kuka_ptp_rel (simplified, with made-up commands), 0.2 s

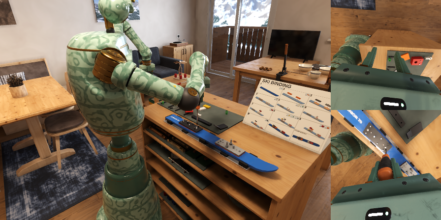R joints 65 13 -63 95 117 -141 -143, 438 -36 223, 1 1 -100, 100 -5 1, 29. L joints 11 122 -57 123 110 -41 -51, 210 522 184, 0 0 -100, 94 34 0, 50. Torso joints 440. Base. Camera 141 -987 653, 11 89 -44, 99 -15 -4

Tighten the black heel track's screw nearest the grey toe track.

R: PTP_REL {A1 -0.52, A2 -0.59, A3 0.00, A4 -0.10, A5 -0.52, A6 -0.23, A7 -2.15}
R: GRIP(20.8)
L: PTP_REL {A1 0.02, A2 0.02, A3 -0.05, A4 0.02, A5 -0.01, A6 0.04, A7 -0.03}
